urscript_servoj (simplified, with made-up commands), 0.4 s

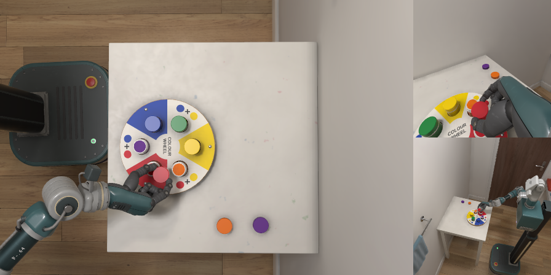R joints -13 62 -21 130 -4 -52 126, 456 -221 77, 51 49 -71, 71 -71 1, 20, tips 16 22 124, 15 69 125, 6 45 63, -10 43 56, -22 41 51. Torso joints 695. Camera 589 -172 1052, -2 3 -100, 100 -4 -3
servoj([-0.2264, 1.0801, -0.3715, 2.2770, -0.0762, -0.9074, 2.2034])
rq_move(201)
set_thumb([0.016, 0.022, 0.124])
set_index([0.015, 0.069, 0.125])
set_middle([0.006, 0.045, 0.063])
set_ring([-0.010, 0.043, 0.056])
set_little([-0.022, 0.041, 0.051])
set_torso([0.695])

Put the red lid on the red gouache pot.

servoj([-0.3127, 1.0929, -0.3598, 2.3232, -0.1415, -0.8859, 2.2324])
rq_move(239)
set_thumb([0.016, 0.026, 0.123])
set_index([0.016, 0.065, 0.124])
set_middle([0.006, 0.045, 0.065])
set_ring([-0.010, 0.042, 0.058])
set_little([-0.021, 0.041, 0.053])
set_torso([0.694])
